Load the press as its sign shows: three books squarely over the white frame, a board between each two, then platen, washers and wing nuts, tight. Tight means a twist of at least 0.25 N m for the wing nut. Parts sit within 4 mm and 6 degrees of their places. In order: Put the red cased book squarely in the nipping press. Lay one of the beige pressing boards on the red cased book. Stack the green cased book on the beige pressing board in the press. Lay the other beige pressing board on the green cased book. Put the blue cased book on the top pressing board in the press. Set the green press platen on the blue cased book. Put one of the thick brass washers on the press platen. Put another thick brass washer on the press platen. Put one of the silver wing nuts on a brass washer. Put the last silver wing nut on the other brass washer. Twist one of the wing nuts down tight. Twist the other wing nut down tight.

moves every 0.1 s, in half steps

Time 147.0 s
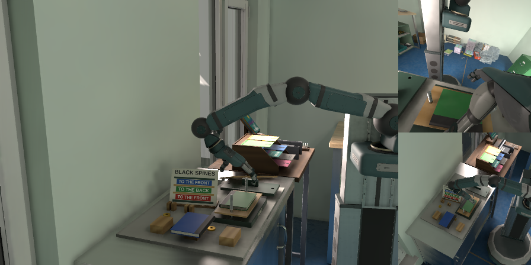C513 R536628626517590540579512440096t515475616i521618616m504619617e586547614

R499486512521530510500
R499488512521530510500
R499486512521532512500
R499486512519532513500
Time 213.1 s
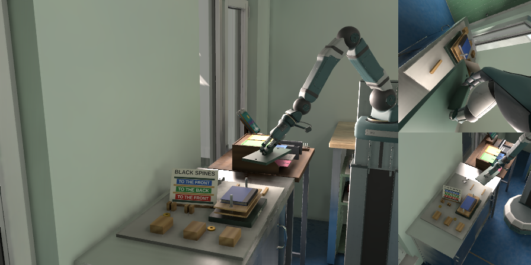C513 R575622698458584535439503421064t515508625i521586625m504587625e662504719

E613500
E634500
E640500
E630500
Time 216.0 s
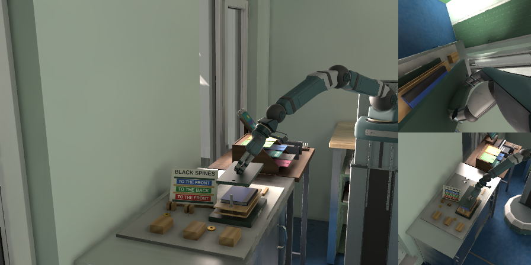C513 R539619624450584521466503406064t515508625i521586625m504587625e644543689

R488514469
R498510492
R501496498
hold
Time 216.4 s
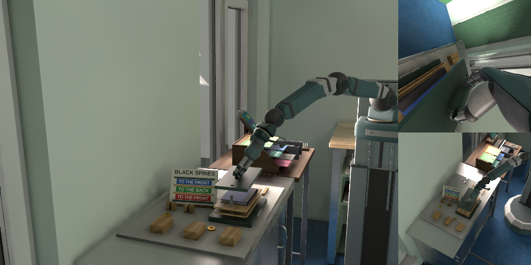C513 R538622622449584520467503406064t515508625i521586625m504587626e642550687

hold
hold
R500494500497502501500
R498500499496504500500
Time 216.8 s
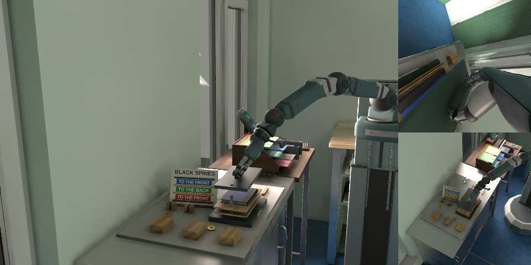C513 R538622622449584520466502406064t515508625i521586625m504587625e642550687

R500510500496504500500
R500516500
R502514501498502499500
R502508501
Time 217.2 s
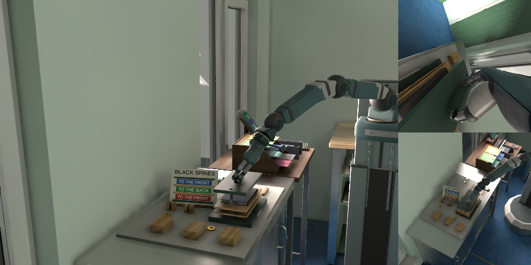C513 R538627621451585519464500407064t515508625i521586625m504587625e642553686

R502500501500500500500
hold
hold
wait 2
R503498502
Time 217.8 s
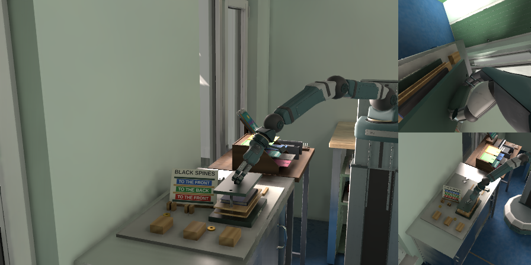C513 R538627621451585519464500407064t515508625i521586625m504587625e641554686

R505504503
R505506503
R503504502
hold
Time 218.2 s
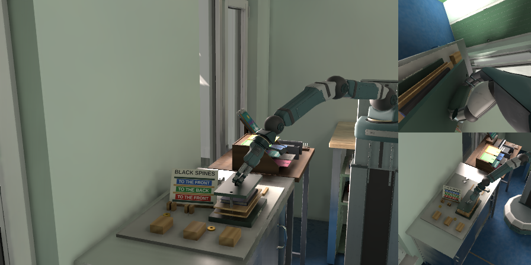C513 R538630622451585519464500407064t515508625i521586625m504587625e641554686

R502498501
hold
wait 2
Rt499539492m501486497
hold
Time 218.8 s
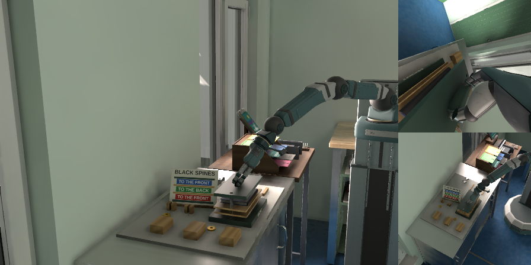C513 R538630622451585519464500407064t515508625i521586625m505587625e641554686

hold
R503504502
R503516502
R502520501
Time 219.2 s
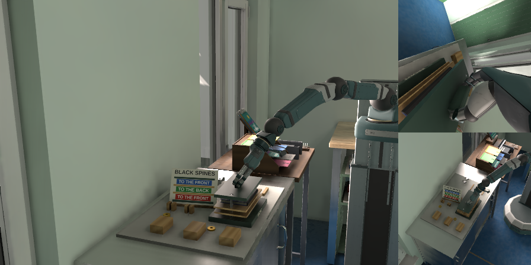C513 R538632622451585520464501407064t515508625i522586625m505587625e641555686

R500514500
R503510499
R504508500
hold
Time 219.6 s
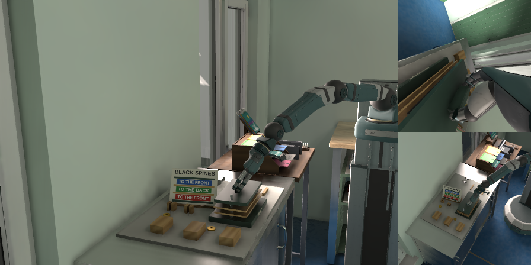C513 R538636622451585519464500407064t515508625i522586625m505587625e641558686

hold
Rt501539492
hold
R502494501
hold
R502498501t500520498i499486499m500493499
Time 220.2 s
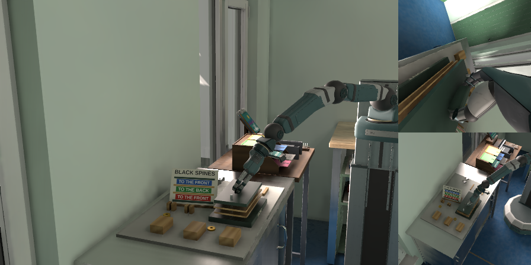C513 R538636622451585519464500407064t515508625i522586625m505587625e640559686

Rt499500500i500500501m500500501
Rt500498500i500502500m500502500
Rt500496500i500504500m500504500
Rt500493499i500506499m500506499
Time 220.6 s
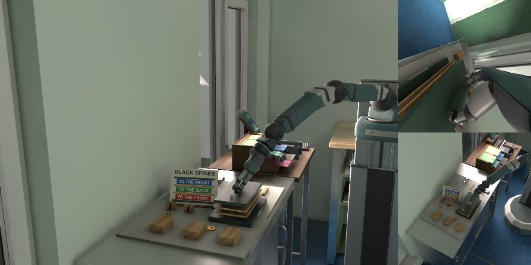C513 R538636622450585519464500407071t515504624i522589625m505590626e641558686

Rt500495500m499505500
R501494503t500499500i500501500m499501500
R501480503t500502500i499498500m499497500
R500462500t500503500
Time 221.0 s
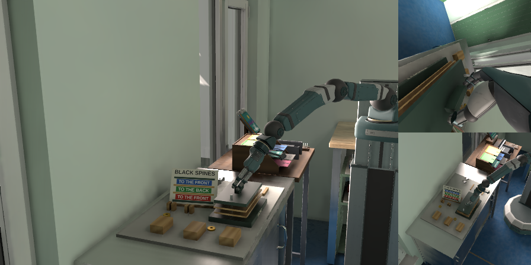C513 R538633622450585519464500407075t515502624i521591625m504591625e641557686

R500448500t500502500
R500438500i500499500
R502436501t500501500
R502442501
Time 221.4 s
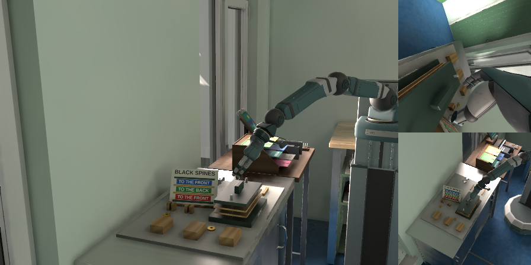C513 R538621622450585519464500407072t515503624i521590625m504590625e642550687

R500456500
R500474500
hold
R500498500
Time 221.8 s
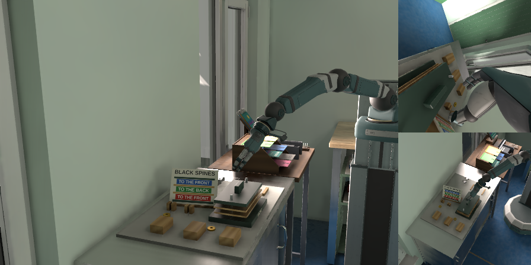C513 R538616622450585519464500407072t515503624i521590625m504590625e643547687

hold
R500500500
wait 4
R498500499
hold
